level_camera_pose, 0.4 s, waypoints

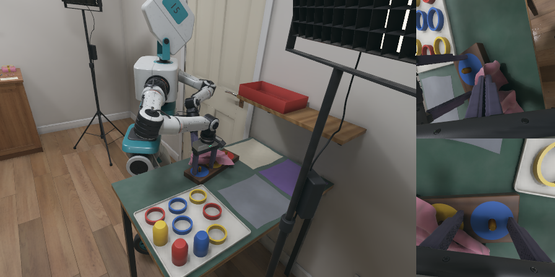R 27 681 936, -5 100 7, -79 0 -61, 90. L -13 645 1015, 15 83 -54, -45 54 71, 2. Base. Camera 723, 4 48 88, 100 -8 0
R507670484495600507421500439090 L497661504515583446455554571002 B500500500

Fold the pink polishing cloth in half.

R507674483494600508420500440090 L492661501510582444456554571001
